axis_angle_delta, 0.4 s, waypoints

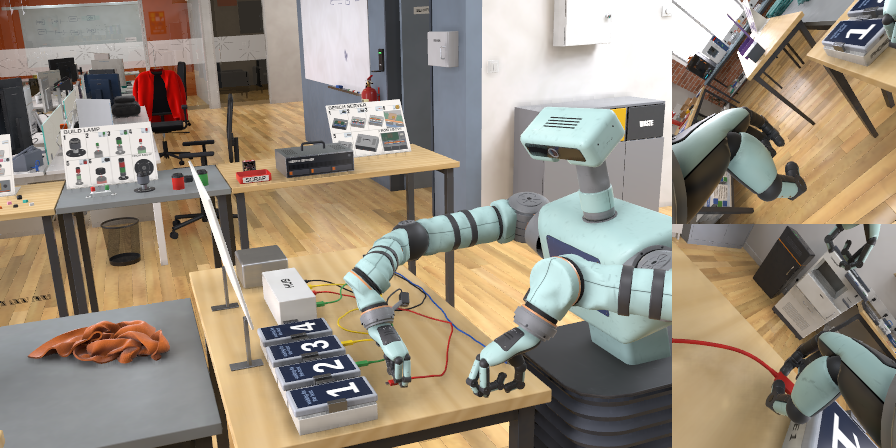R 567 85 36, -2 0 -100, -5 100 0, 3, tips 15 28 91, 15 48 92, 5 38 53. L 500 334 132, 0 0 -100, -100 0 0, 14, tips 14 -21 90, 14 -58 92, 5 -36 63. Base. Camera 979 1188 696, -26 -92 -28, -96 28 -5

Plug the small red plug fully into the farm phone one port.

right position: 1.9 0.1 -0.1; rotation: -0.19 0.63 -0.75 0.5; gripper: 0.0; thumb: 0.2 1.6 -0.9; index: 0.4 -1.6 -1.1; middle: 0.0 0.0 0.0
left position: 0.0 0.0 0.0; gripper: 1.4; thumb: 0.0 0.0 0.1; index: 0.0 0.0 0.0; middle: 0.0 0.0 0.0
